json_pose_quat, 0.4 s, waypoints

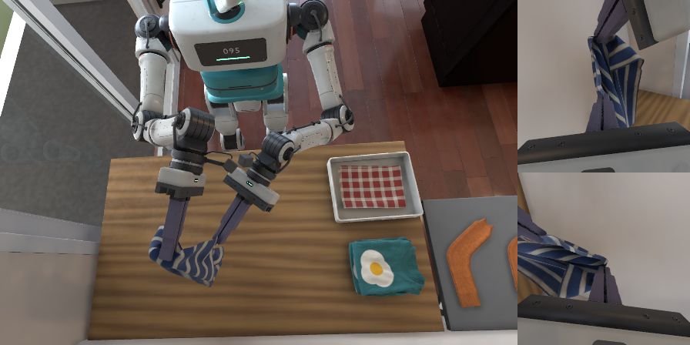R 710 -117 1337, 93 -27 -26, 25 -7 97, 3. L 675 -39 1212, 76 -59 -26, -64 -75 -17, 2. Base. Camera 735 101 1899, -30 -5 -95, 4 100 -7
{"right": {"position": [0.710, -0.117, 1.337], "rotation": [0.488, 0.634, 0.477, 0.364], "gripper": 0.003}, "left": {"position": [0.675, -0.039, 1.212], "rotation": [0.146, 0.726, -0.322, 0.589], "gripper": 0.002}, "base": [0.000, 0.000, 0.000]}

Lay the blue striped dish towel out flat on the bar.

{"right": {"position": [0.709, -0.118, 1.338], "rotation": [0.474, 0.616, 0.499, 0.382], "gripper": 0.004}, "left": {"position": [0.675, -0.006, 1.233], "rotation": [0.041, 0.695, -0.380, 0.609], "gripper": 0.003}}
